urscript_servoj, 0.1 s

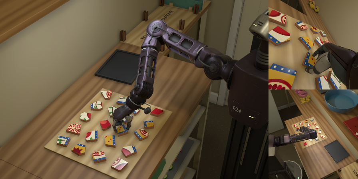R joints 23 99 -56 127 31 -50 91, 361 -406 25, 0 1 -100, 87 -49 0, 23, tips 13 14 105, 13 63 106, 5 36 63, -9 34 55, -18 32 50. Torso joints 654. Base. Camera 1179 465 1138, -57 -56 -60, -70 71 1
servoj([0.3989, 1.7352, -0.9836, 2.2177, 0.5404, -0.8680, 1.5937])
rq_move(181)
set_thumb([0.013, 0.014, 0.105])
set_index([0.013, 0.063, 0.106])
set_middle([0.005, 0.036, 0.063])
set_ring([-0.009, 0.034, 0.055])
set_little([-0.018, 0.032, 0.050])
set_torso([0.654])
set_base([0.000, 0.000, 0.0000])

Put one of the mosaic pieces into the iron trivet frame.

servoj([0.3994, 1.7356, -0.9830, 2.2186, 0.5410, -0.8690, 1.5937])
rq_move(230)
set_thumb([0.013, 0.021, 0.103])
set_index([0.013, 0.057, 0.104])
set_middle([0.005, 0.036, 0.061])
set_ring([-0.009, 0.034, 0.054])
set_little([-0.017, 0.033, 0.049])
set_base([0.000, 0.000, -0.0001])
